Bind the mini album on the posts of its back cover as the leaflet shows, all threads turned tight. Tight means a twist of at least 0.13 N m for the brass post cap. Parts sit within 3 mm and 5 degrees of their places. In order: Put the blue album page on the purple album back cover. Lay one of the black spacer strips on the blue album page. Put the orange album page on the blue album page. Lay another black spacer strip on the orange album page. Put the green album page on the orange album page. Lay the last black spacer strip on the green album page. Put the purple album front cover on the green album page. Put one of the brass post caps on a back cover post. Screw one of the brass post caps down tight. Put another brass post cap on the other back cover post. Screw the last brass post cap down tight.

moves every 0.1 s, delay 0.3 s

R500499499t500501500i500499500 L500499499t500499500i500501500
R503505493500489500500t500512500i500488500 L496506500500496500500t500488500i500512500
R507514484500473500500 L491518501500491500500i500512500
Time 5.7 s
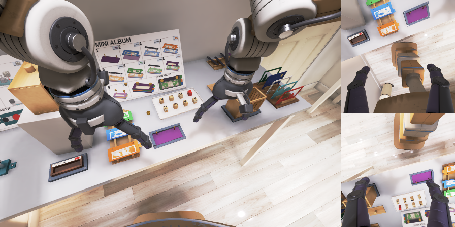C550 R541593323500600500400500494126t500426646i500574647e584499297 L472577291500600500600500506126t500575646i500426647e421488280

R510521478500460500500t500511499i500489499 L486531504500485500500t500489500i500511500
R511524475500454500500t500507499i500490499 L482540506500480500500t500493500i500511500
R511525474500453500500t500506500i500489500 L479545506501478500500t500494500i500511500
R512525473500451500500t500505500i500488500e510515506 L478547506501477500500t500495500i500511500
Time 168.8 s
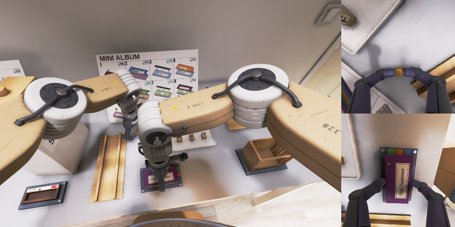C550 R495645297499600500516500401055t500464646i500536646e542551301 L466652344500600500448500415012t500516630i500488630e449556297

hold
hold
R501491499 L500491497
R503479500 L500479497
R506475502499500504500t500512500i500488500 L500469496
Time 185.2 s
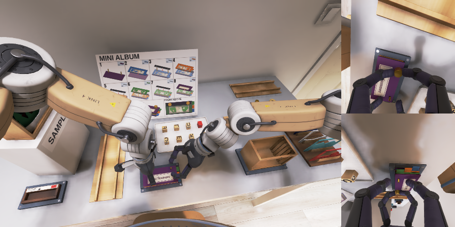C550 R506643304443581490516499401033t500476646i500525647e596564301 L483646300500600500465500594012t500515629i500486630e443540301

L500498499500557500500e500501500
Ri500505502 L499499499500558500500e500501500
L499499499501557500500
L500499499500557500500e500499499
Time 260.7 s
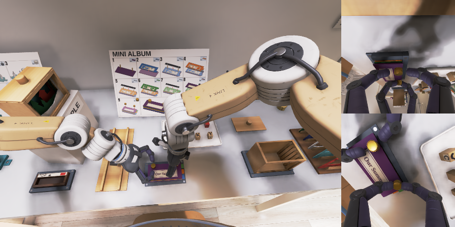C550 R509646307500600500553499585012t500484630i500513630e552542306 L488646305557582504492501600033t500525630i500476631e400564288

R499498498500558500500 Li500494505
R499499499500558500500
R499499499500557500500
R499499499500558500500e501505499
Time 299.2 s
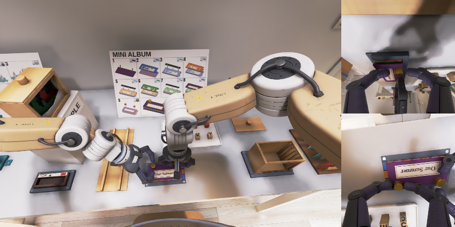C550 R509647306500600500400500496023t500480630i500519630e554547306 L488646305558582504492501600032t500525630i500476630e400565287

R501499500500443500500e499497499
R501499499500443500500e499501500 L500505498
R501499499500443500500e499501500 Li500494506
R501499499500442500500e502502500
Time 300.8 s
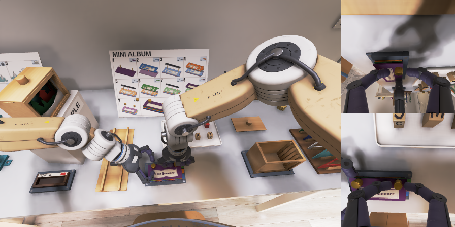C550 R509646306500600500599500517023t500480630i500519630e550542306 L488646305558582504492501600032t500525630i500476631e400565287

R501498499500446501500 L500505498i500493505
R501498500500465501500
R501499500500486500500 L500505498
R501499499 Li500494504
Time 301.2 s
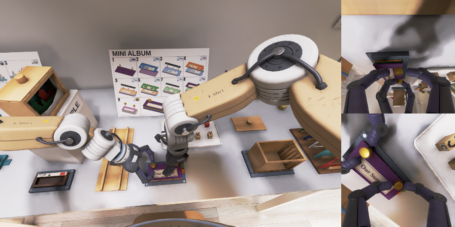C550 R509646306500600500554500584023t500480630i500519630e550540306 L488645305558582504492501600032t500525630i500476631e400564287

hold
hold
R501500499
hold
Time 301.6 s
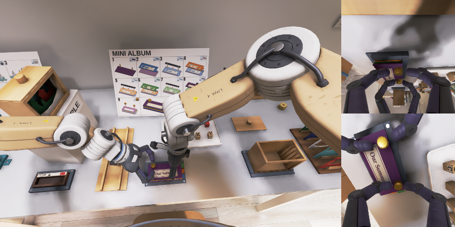C550 R509645306500600500526500597023t500480630i500519630e549538305 L488645305558582504492501600033t500525630i500475631e400564287

R501501499
hold
R502501499
R501499499
Li500495504
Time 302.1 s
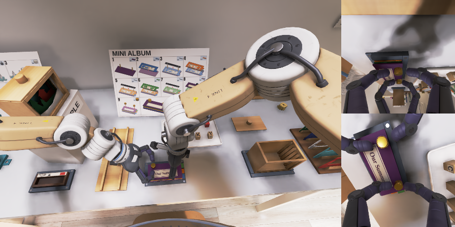C550 R509646306500600500526500596023t500480630i500519630e549538305 L488645305558582504492501600033t500525630i500475631e400564287

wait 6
R502498499
hold
R501498500
hold
hold
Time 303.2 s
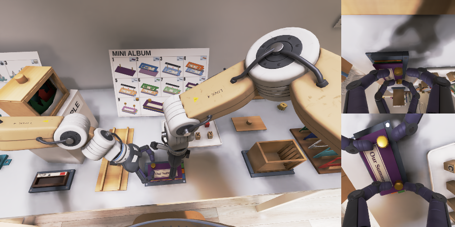C550 R509646306500600500526500596023t500479630i500519630e549538305 L488645305558582504492501600033t500525630i500475630e400564287

hold
Rt500503500i500498500
Rt500505500i500496500 Li500496504
Rt500505500i500495500
Rt500504500i500495500
Rt500499500i500499500
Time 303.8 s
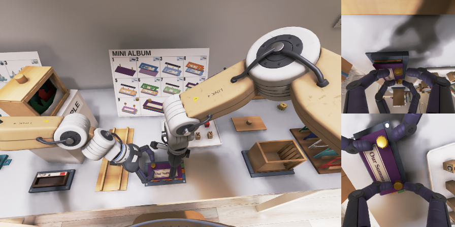C550 R509646307500600500527500596021t500481630i500518630e549538305 L488645305558582504492501600033t500525630i500475630e400564287

Rt500505496i500489494
Rt500512492i500481487
Rt500515490i500476483 L500504498
Ri500478485
R500498499500510500500t500515491i500476485 L500505498
R500498499500523500500
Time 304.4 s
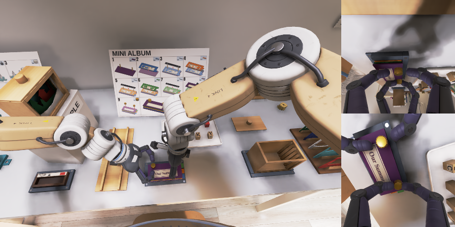C550 R509646307500600500527500596012t500485629i500514630e549538305 L488645305558582504492501600032t500525630i500476630e400564287

R500498499500531500500
R500498499500533500500i500476484
R500498499500535500500
R500498499500535501500 Li500495505
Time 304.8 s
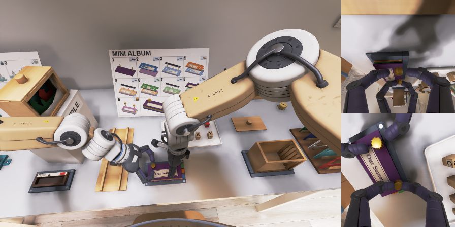C550 R509646307500600500541500591011t500486629i500514630e550539306 L488645305558582504492501600032t500525630i500476630e400564287

R501499499500534501500
R501498499500534500500
R501498500500534500500
R501499500500535500500
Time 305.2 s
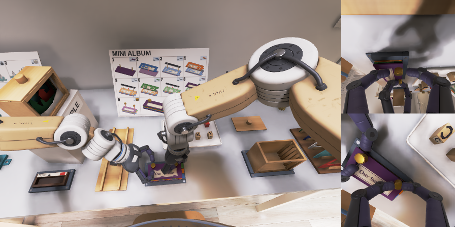C550 R509646306500600500578500562011t500486629i500514630e552543306 L488645305558582504492501600032t500525630i500476630e400564287

R501498500500535500500
R501498500500534500500
R501499499500534500500
R501499499500534501500
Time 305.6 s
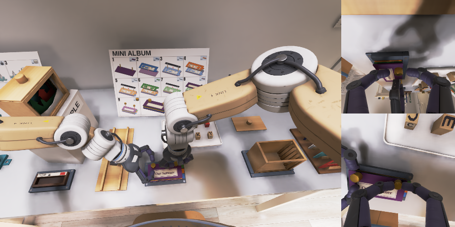C550 R509646306500600500598500518012t500485629i500514630e554547306 L488645305558582504492501600032t500525630i500476630e400564288

R501499499500534501500i500477484
R501499499500534500500i500476482
R501499498500528500500 Li500495506
R500499498500519500500
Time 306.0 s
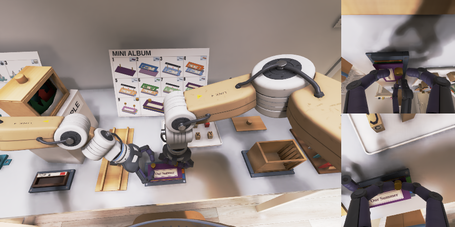C550 R509646307500600500595500470012t500485630i500514630e555550306 L488645305558582504492501600032t500525630i500476630e400564288

R499498497500513501500i500476483
R499498497500511501500
R499498498500511500500
R499498498500511500500e497497500 Li500494505
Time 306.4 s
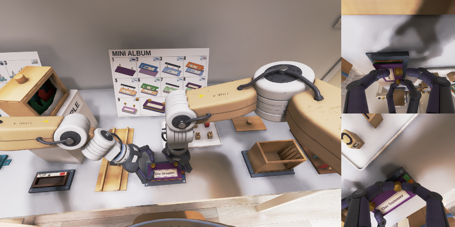C550 R509646307500600500576500435011t500485630i500513630e556553306 L488645304558582504492501600032t500525630i500476630e400564287

R499498498500517501500e497494501
R501499499500496500500e500501500
Re501505499
hold
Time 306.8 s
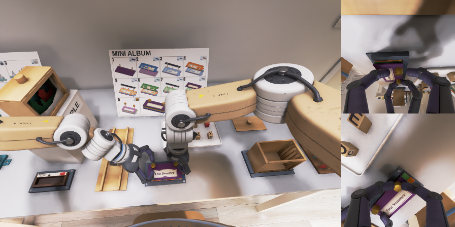C550 R509646307501600500565500424011t500485630i500513630e556553306 L488645304558582504492501600032t500525630i500476630e400564287

hold
hold
hold
R500499499500502500500
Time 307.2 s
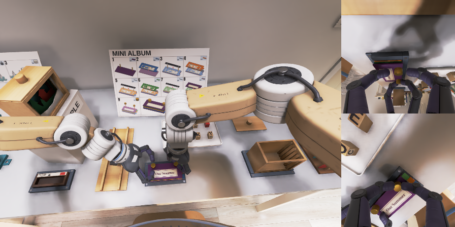C550 R509646307501600500567499426011t500485630i500513630e557554306 L488645305558582504492501600032t500525630i500476630e400564287

R500499499500508500500e497496500
R499499498501513500500i500478485
R498498498501516501500
R497498497500517501500i500477484
R496499497500516501500e496498500 Li500494506
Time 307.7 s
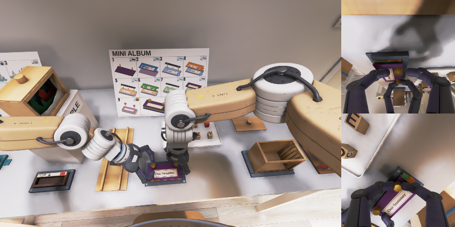C550 R509646307501600500562499421011t500485630i500513630e556553306 L488645305558582504492501600032t500525630i500476630e400564288

R495499497500514500500e494497499
R495498498500509500500e495498499
R496498498e497500499
hold
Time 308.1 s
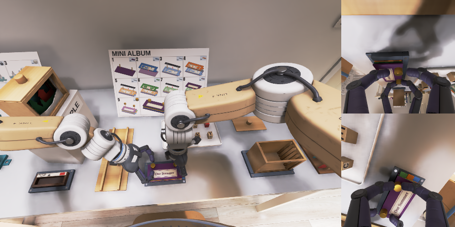C550 R509646306501600500543500410011t500485630i500513630e556553306 L488645305557582504492501600032t500525630i500476630e399564287

hold
R496498498501504501500
R496498498501512501500
R496498498500520501500e497498500
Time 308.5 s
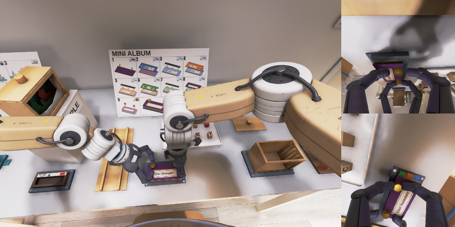C550 R509646306501600500538499407011t500485630i500513630e555553306 L488645305557582504492501600032t500525630i500476630e399564287

R496498499500524501500e496496500
R496498499500522500500 Li500493506
R496498499500513500500 L501504498
hold
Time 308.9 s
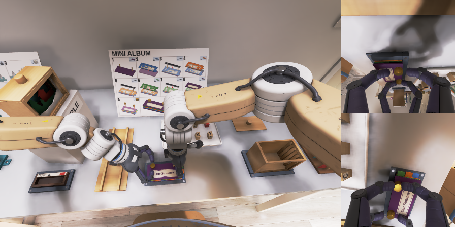C550 R509646306501600500520500402011t500485630i500513630e555553306 L488645305557582504492501600032t500525630i500476630e399564287

hold
L501505498
R497498499501501501500
R497498499501508501500
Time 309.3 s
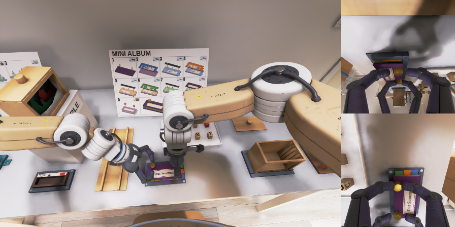C550 R509646306501600500504499400011t500485630i500513630e555553306 L488645305557582504492501600032t500525630i500476630e399564287

R497498499500517501500e498500500
R497498499500523500500e497496500
R497498499501524500500
R500499499500496500500 Li500492506
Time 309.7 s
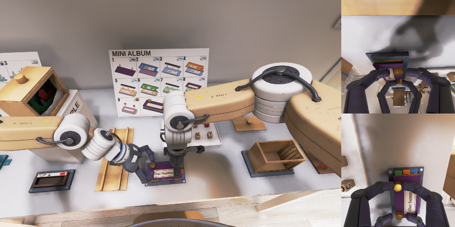C550 R509646306501600500497500400011t500485630i500513630e555553306 L488645305557582504492501600032t500525630i500476630e399564287

hold
hold
hold
hold
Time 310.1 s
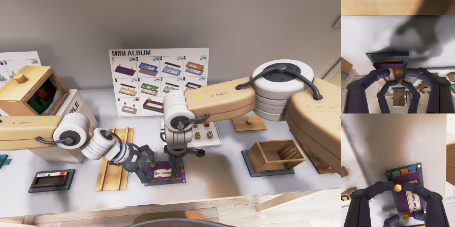C550 R509645306501600500487500401012t500485630i500513630e555552306 L488645305557582504492501600032t500525630i500476630e399564288

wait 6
Rt500509495i500485492
Rt500501500i500498500
Rt500498500i500502500
Rt500496500i500504500
Rt500491500i500510499
Rt500490501i500511500
Rt500494500i500507500
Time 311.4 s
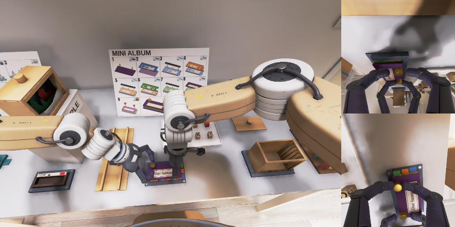C550 R509645306501600499488500401015t500483630i500515631e555551306 L488645305558582504492501600032t500525630i500476630e400564288

Rt500499499
Rt500501499
hold
R501494500 L500498498
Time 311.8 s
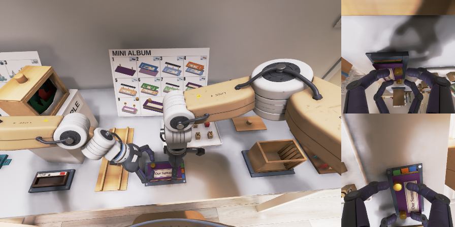C550 R509646306501600500488500401033t500475630i500524631e555551306 L488645305558582504492501600032t500525630i500476630e400564288

R501483499 L500486498
R504474499t500491502i500509502e504478504 L497474495500500503500t500509501i500483504
R508469497e507470505 L490467494500500507500t500509502i500492499
R517468496t500493501e516466505 L481467491500500513500i500498496
R528469493i500503500e525465506 L475470489499500517500i500504496
R537470492500500500500e533466504 L471472489498500520500
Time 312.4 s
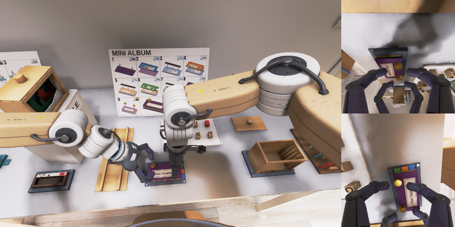C550 R509640306501600500488500401035t500474630i500526631e556547306 L487640304556583504491501600042t500526630i500467636e399561288

R540470492 L470473489498500521500
R540471492499500500500 L469474488498500521500
R540471492499500500500 L468474487498500521500
R534475493e535474493 L471476489498500519500e521458506
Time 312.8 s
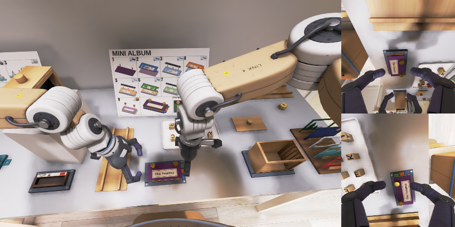C550 R519627304500600501488501401050t500467631i500533632e566533309 L477628300538593504491500600051t500533632i500466632e400546292

R524482494500500500500e522476492 L477480491499500516500e521460503
R514489496e513485494 L484486494499500512500e517469502
R508493497 L489491495499500507500e512479499
R504496499 L494495497499500504500
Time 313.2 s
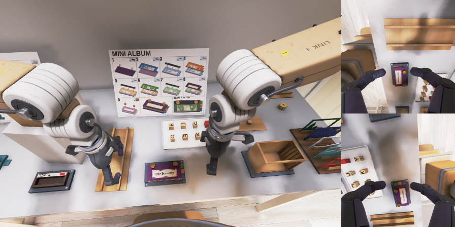C550 R534616302500600501488501401050t500466631i500533632e581523307 L463618296512599502491499600050t500534632i500467632e406531295

hold
hold
hold
hold
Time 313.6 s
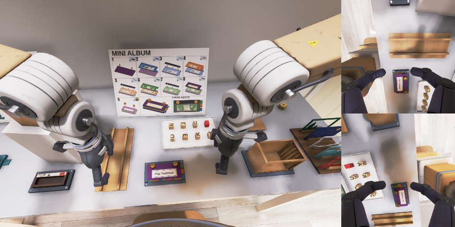C550 R539613301499600501488501401050t500466631i500533632e585518306 L458614294500600501491499600050t500534632i500467632e411521295

hold
hold
R499499498
L500499498
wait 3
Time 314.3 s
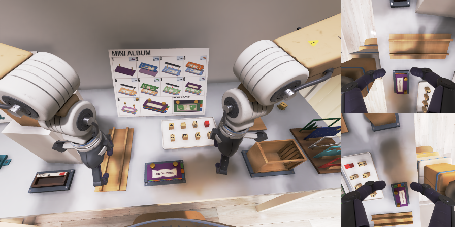C550 R538613301500600500488500401050t500466631i500533632e585518306 L458614294500600501491499600050t500534632i500467632e411520295

hold
hold
hold
hold
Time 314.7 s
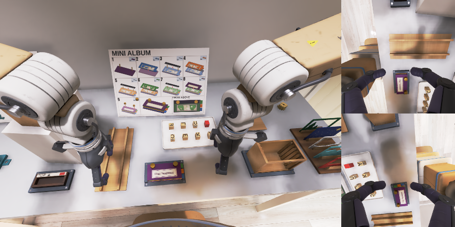C550 R538613301500600500488500401050t500466631i500533632e585518306 L458614294500600501491499600050t500534632i500467632e411520295

hold
hold
hold
hold
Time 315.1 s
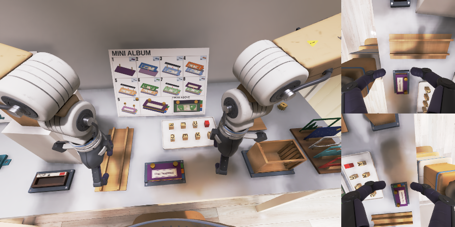C550 R538613301500600500488500401050t500466631i500533632e585518306 L458614294500600501491499600050t500534632i500467632e411520295

done
